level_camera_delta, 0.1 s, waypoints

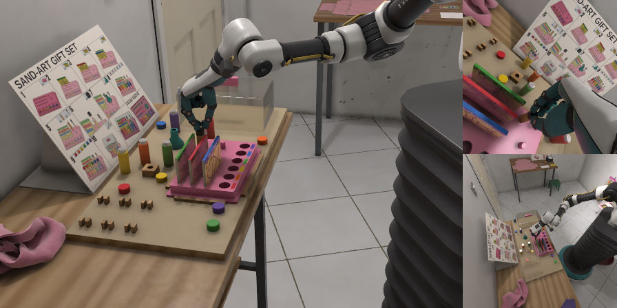R -100 581 1214, 0 100 1, -99 0 17, 3, tips 15 35 124, 24 53 126, 6 54 126, -10 40 66, -21 39 60. Base. Camera 1541, -2 48 88, 100 5 0

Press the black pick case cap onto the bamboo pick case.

R500505500499500501497t500505500i500498500m500497500r500500500l500500500 B500499500
